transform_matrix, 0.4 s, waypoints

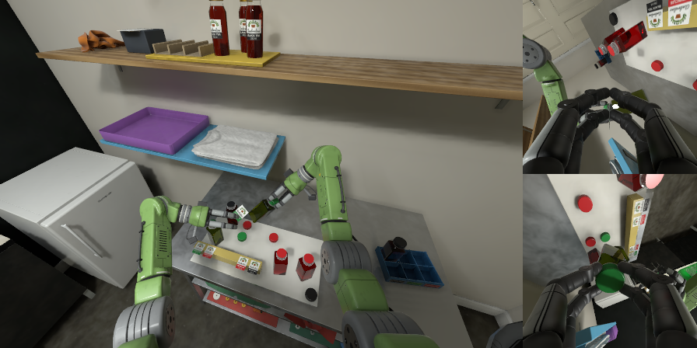R 622 -70 272, 1 62 -79, -86 40 31, 21, tips 19 -18 146, 18 19 146, -18 20 146, -18 -19 146. L 531 83 261, 4 -94 -35, 56 31 -77, 0, tips 19 6 146, 18 -7 146, -18 -7 147, -18 7 147. Base. Camera 120 -2 830, 76 -2 -65, -3 -100 0
right matrix: -0.510 -0.860 0.006 0.622 -0.674 0.403 0.619 -0.070 -0.535 0.312 -0.785 0.272; gripper: 0.021; thumb: 0.019 -0.018 0.146; index: 0.018 0.019 0.146; middle: -0.018 0.020 0.146; ring: -0.018 -0.019 0.146
left matrix: -0.831 0.555 0.038 0.531 0.165 0.311 -0.936 0.083 -0.531 -0.771 -0.350 0.261; gripper: 0.000; thumb: 0.019 0.006 0.146; index: 0.018 -0.007 0.146; middle: -0.018 -0.007 0.147; ring: -0.018 0.007 0.147
base: 0.000 0.000 0.000

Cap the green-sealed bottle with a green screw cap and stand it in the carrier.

right matrix: 0.117 -0.993 -0.001 0.626 -0.705 -0.084 0.704 -0.058 -0.700 -0.082 -0.710 0.290; gripper: 0.006; thumb: 0.017 -0.003 0.141; index: 0.020 -0.002 0.138; middle: -0.016 -0.004 0.136; ring: -0.017 0.004 0.136
left matrix: -0.831 0.555 0.041 0.536 0.162 0.312 -0.936 0.033 -0.532 -0.771 -0.349 0.261; thumb: 0.019 0.004 0.145; index: 0.018 -0.003 0.145; middle: -0.018 -0.002 0.145; ring: -0.018 0.002 0.145
